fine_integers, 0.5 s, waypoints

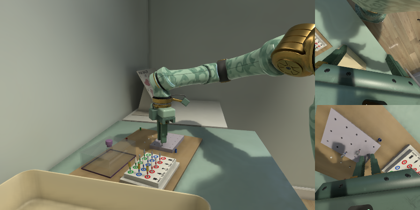R 338 -521 54, 0 0 -100, 0 100 0, 17. L 285 1 319, 0 0 -100, 0 100 0, 110. Base. Camera 611 65 335, -39 -89 -24, -92 40 0
33814,-52130,5352,25,31377,-70,1660,28514,109,31897,-2,-31388,8,11000,0,0,0

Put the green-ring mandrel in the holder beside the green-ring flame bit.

33880,-52169,5681,28,31377,-71,0,28503,109,31897,-2,-31391,11,11000,5,7,1
